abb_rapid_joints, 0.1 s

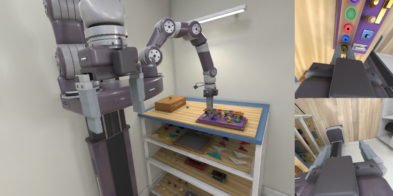R joints 12 -5 28 118 0 39 -12, 331 -246 315, 0 0 -100, 0 -100 0, 94. L joints 61 36 47 77 -1 21 -60, 245 526 88, 0 0 -100, 1 -100 0, 19. Torso joints 874. Base. Camera 551 -401 405, -66 72 -23, 75 65 -11
T_ROB_R: MoveAbsJ [12.1,-4.9,28.0,118.2,0.0,38.8,-12.1], vmax, fine, tool0;
T_ROB_R: g_MoveTo 94.0;
T_ROB_L: MoveAbsJ [61.2,35.8,46.6,76.8,-0.8,20.8,-59.9], vmax, fine, tool0;
T_ROB_L: g_MoveTo 19.4;
Set_torso [874.0];
Set_base [0.0,0.0,0.0];

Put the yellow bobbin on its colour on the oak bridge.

T_ROB_L: MoveAbsJ [61.0,36.1,46.8,76.7,-1.1,20.1,-59.5], vmax, fine, tool0;
T_ROB_L: g_MoveTo 14.0;
